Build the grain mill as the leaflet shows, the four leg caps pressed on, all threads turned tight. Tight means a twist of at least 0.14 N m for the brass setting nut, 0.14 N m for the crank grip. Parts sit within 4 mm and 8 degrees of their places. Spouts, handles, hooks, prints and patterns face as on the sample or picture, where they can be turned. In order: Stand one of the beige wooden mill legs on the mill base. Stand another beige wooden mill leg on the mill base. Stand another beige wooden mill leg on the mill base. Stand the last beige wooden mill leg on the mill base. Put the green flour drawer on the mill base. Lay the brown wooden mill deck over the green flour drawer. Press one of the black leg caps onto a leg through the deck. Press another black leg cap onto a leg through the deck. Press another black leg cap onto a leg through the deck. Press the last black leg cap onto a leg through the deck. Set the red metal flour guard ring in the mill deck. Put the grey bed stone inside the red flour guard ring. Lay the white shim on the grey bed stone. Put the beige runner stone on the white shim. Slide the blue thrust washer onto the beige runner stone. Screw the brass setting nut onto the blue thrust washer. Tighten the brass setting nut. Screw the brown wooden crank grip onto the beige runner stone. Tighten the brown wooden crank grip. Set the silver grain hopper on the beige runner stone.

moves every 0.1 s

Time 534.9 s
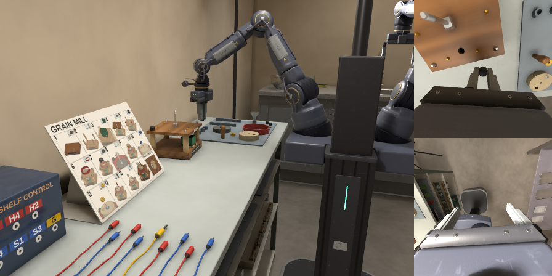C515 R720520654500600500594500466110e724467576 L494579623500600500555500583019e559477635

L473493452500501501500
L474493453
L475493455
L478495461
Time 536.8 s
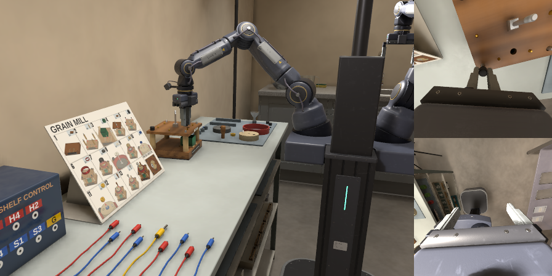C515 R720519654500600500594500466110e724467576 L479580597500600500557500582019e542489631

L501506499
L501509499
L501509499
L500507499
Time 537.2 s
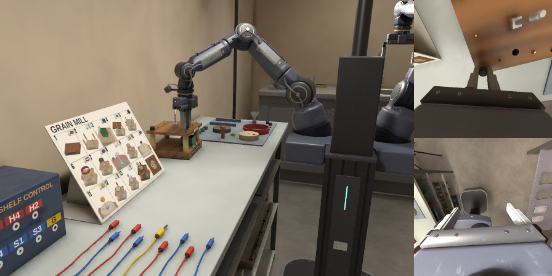C515 R720519654500600500594500466110e724467576 L479583597500600500557500582019e541491631

L500504500
L501503500
L501503499
hold
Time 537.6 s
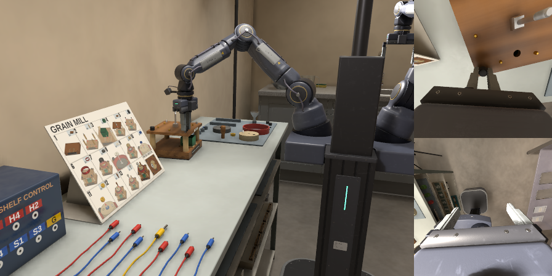C515 R720519654500600500594500466110e724467576 L479585597500600500557500582019e540491631

hold
L501500499
hold
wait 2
L501503499e498504504
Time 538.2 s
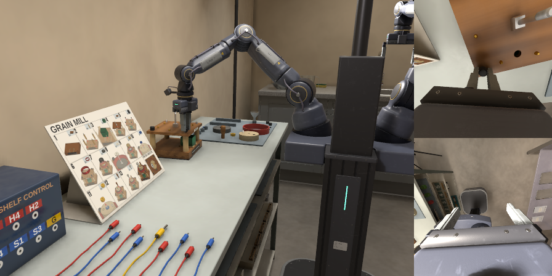C515 R720519654500600500594500466110e724467576 L479585597500600500557500582019e540492631

L501507499
L501510499
L501511499
L502512500
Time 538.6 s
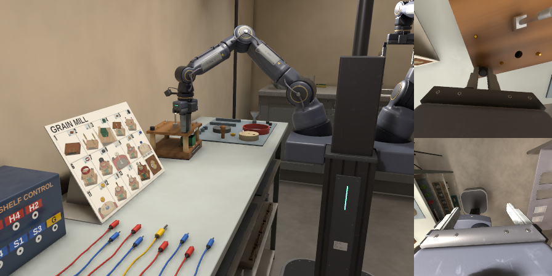C515 R721520654500600500594500466110e724467576 L479587597499600500557500582019e539493632

hold
hold
hold
L502506500
L502502500
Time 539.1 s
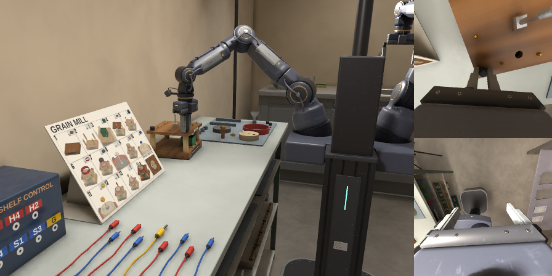C515 R720520654500600500594500466110e724467576 L479587597499600500557500582019e539493632

L502499499
L502498499
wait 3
L501498499500500500513
hold
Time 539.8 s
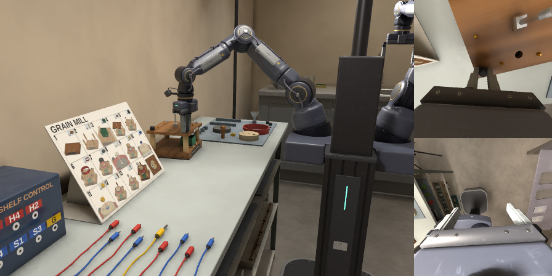C515 R720519654500600500594500466110e724467576 L479587597499600500557500582019e539492632

hold
hold
hold
L501499500
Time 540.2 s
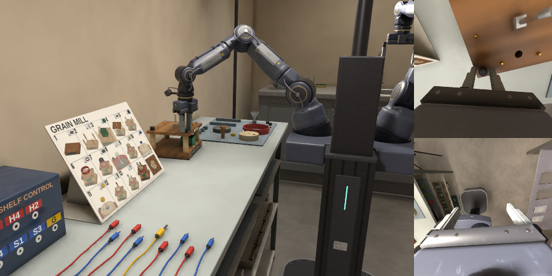C515 R720519654500600500594500466110e724467576 L479586597500600500557500582032e539492632

hold
hold
hold
L501493499
L502486501500500500504
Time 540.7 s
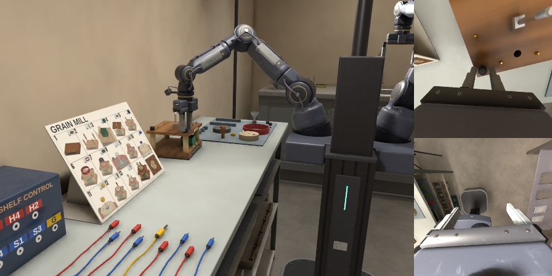C515 R720519654500600500594500466110e724467576 L479585597500600500557500582032e540492632

L507481507
L514482516
L523490527
L529498536
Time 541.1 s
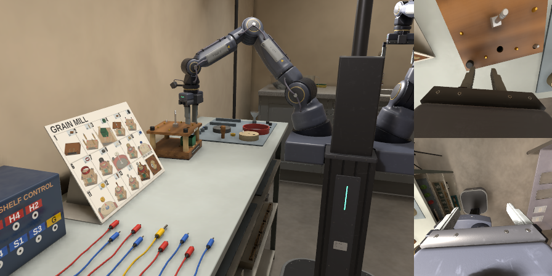C515 R720519654500600500594500466110e724467576 L486579606499600500557500582036e548485633

L533503541
L535505542
L535506541500501499500
L534506541
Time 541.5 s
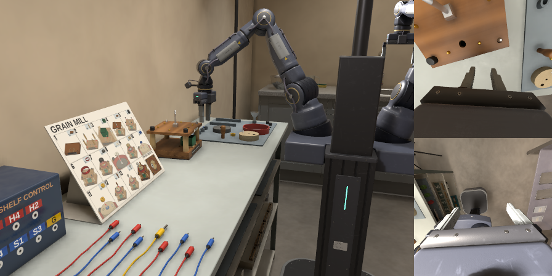C515 R720520654500600500594500466110e724467576 L500581624500600500558500582036e560476633

L534507542
L534507541
L533507541
L533507541501501500500
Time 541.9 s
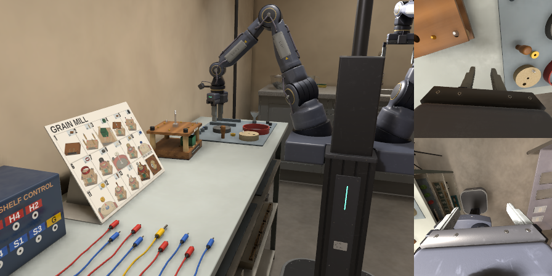C515 R720520654500600500594500466110e724467576 L514585643500600500558500582036e568471630

L534507541
L534507542e509498507
L534507542e509501513
L533507540
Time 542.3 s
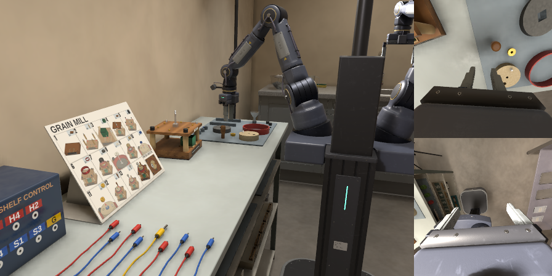C515 R720520654500600500594500466110e724467576 L529588661500600500558500581036e572470632

L534507541
L533507540500501500500
L534507542
L533507541
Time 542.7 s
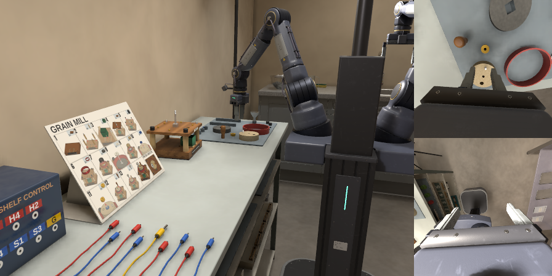C515 R720520654500600500594500466110e724467576 L543592679500600499559501581036e577472641

L533507541
L533507540
L533506540
L533506541501501500500
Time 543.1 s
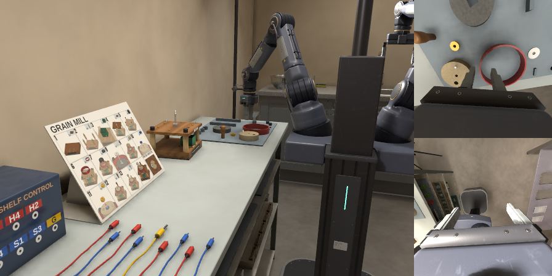C515 R720520654500600500594500466110e724467576 L557595697500600499559501581036e584477652

L534507542
L533507541
L533507541
L532507540
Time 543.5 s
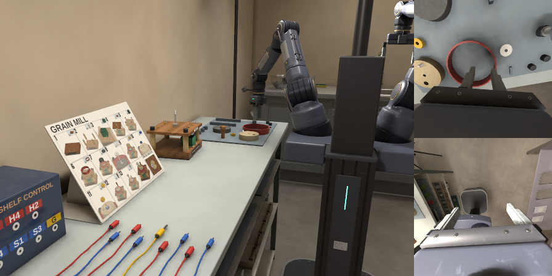C515 R720520654500600500594500466110e724467576 L570598714499600500560501580036e593484663

L533507540
L533507540501501499500
L534507542e522527523
L532507540500501500500
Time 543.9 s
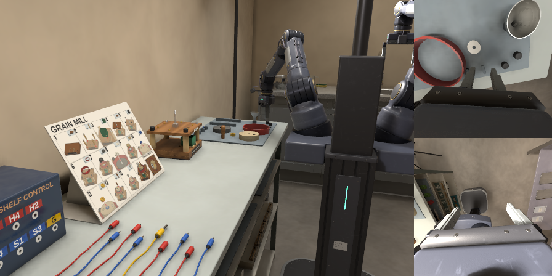C515 R720520654500600500594500466110e724467575 L586602734500600500561500580036e602494673

L528507535
L523508528
L514510517
L506511507
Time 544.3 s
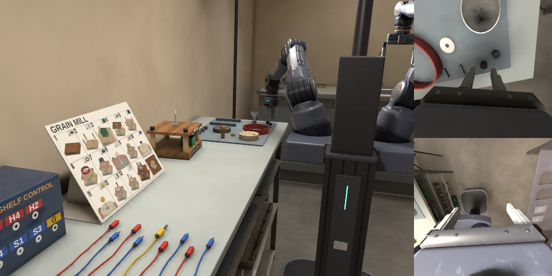C515 R720520654500600500594500466110e724467575 L595606744500600499561501579036e608504679

L501507501
hold
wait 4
L499499499
hold
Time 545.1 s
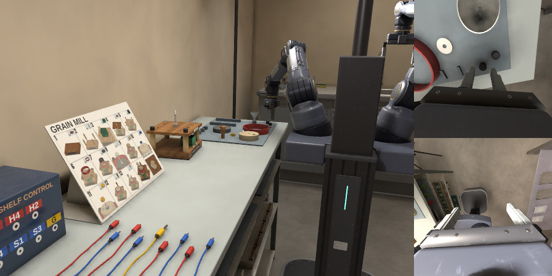C515 R720520654500600500594500466110e724467575 L595607745500600500561500579036e608506680

L499499499
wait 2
L499503499
L499507499
L499510499
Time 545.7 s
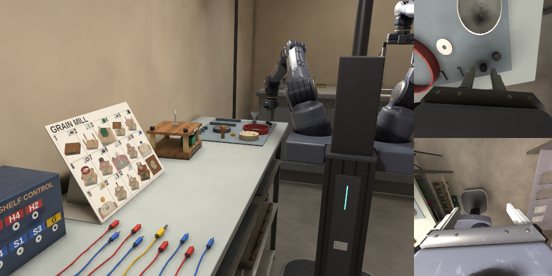C515 R720520654500600500594500466110e724467575 L594609745500600500561500579036e607507681

L500510500
L500510500
L500508499
hold
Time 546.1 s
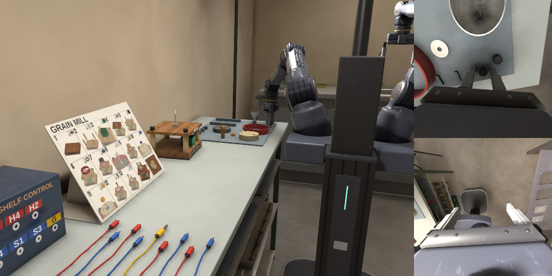C515 R720520654500600500594500466110e724467575 L594613745500600500561500579036e607509682

L500500499
L500499499501500500473
hold
L500499499500500500500
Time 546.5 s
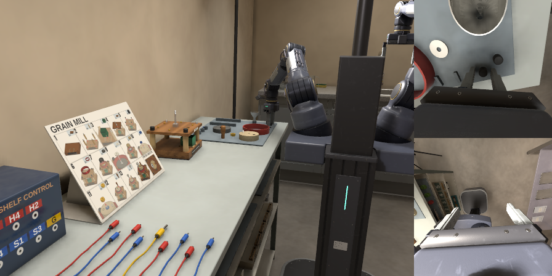C515 R720520654500600500594500466110e724467575 L594614745500600500561500579036e607509682

hold
hold
hold
hold
hold
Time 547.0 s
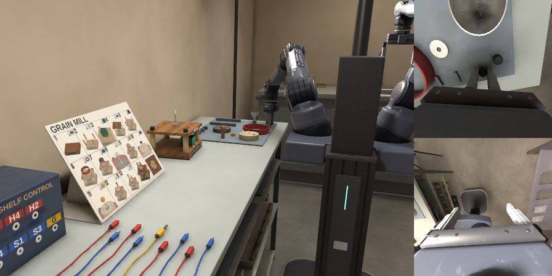C515 R720520654500600500594500466110e724467575 L594614745500600500561500579019e607509682

L500492499
L498484497
L489477492
L479475485
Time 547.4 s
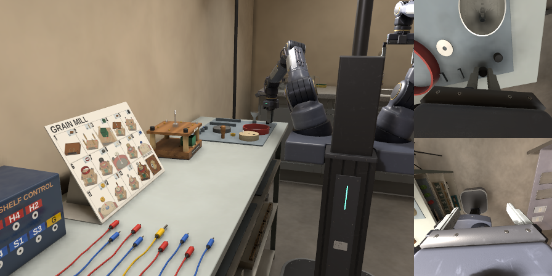C515 R720520654500600500594500466110e724467575 L592608744500600500561500579019e606505680

L467479476
L459487470
L453490468500499500500
L454490468
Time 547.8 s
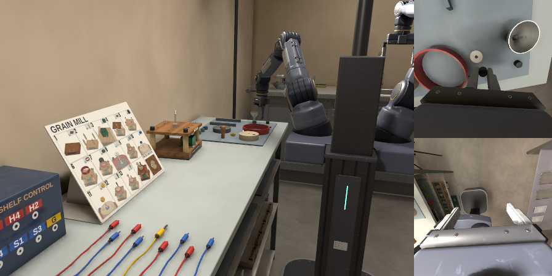C515 R720520654500600500594500466110e724467575 L576601732500600500561500580019e597495674

L454489468
L455490468
L454490468
L453489467500499500500
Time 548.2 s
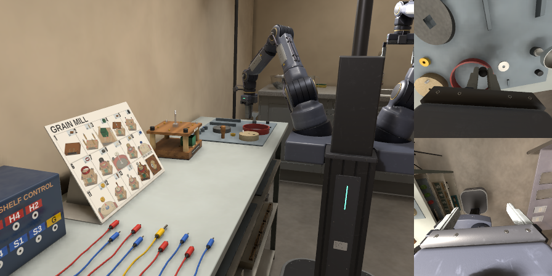C515 R720520654500600500594500466110e724467576 L556597719500600500560500580019e586488667

L453489467
L454490467
L455490468499499500500
L453489467
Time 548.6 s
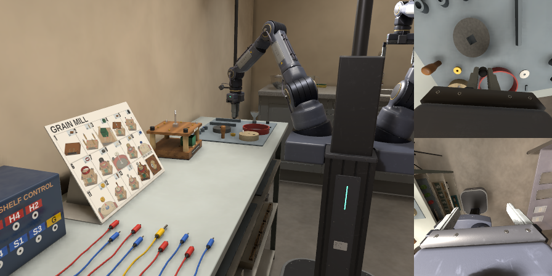C515 R720520654500600500594500466110e724467576 L536593705500600500559500581019e576485660

L454489468
L454490467
L454490467500499501500
L454490467e483503493
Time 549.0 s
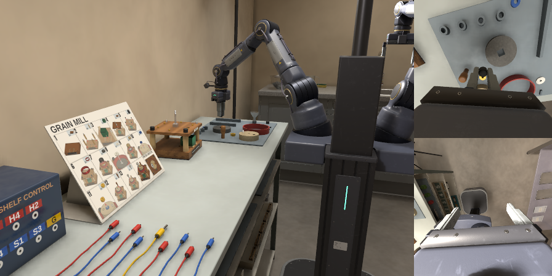C515 R720520654500600500594500466110e724467576 L516589691500600500559500581019e567484654

L455489468e483506495
L454489468
L454490468
L455490468500499500500
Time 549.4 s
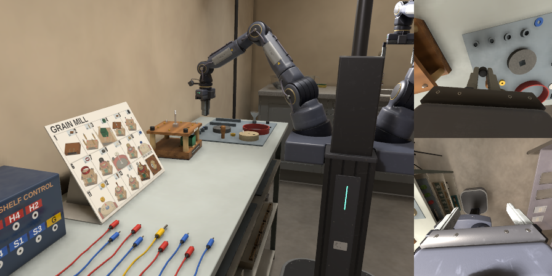C515 R720520654500600500594500466110e724467576 L499585679500600500558500581019e559487652

L455490468
L455490468
L453489466
L454490467
